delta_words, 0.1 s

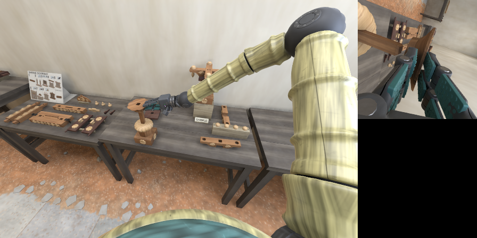R -179 451 632, -94 28 18, -28 -96 6, 13. Base. Head -11 41. Camera 738, 0 66 75, 100 0 0

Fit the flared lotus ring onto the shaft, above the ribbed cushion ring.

R right 2 down 5 away 1 ccw 2 tipleft 2 close 13 B500500500
